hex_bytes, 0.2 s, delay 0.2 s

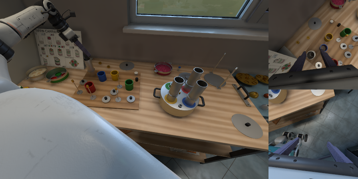R 400 253 -123, 0 100 0, 81 0 -59, 128. L -323 341 632, 29 93 23, 64 -1 -76, 64. Base. Head 36 49. Camera 558, 0 75 66, 100 0 0

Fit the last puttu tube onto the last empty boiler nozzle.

8008008008008008000007DB7E78418008008007F8800800800800800
